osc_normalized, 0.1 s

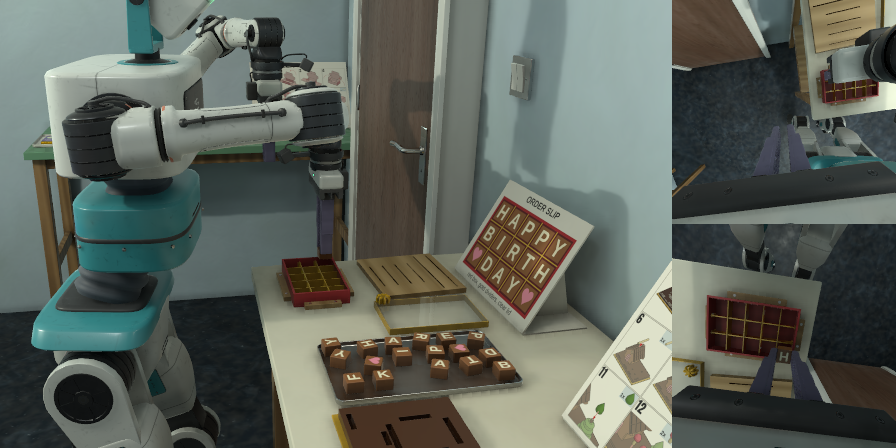R 379 116 62, 0 0 -100, -16 99 0, 26. L 260 259 218, 0 0 -100, 16 -99 0, 14. Base. Camera 336 -1199 562, 5 94 -33, 100 -5 2

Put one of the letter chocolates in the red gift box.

[-0.004, 0.004, -0.008, 0.000, 0.000, 0.000, 0.63, 0.000, 0.000, 0.000, 0.000, 0.000, 0.000, 0.79, 0.000, 0.000, 0.000]
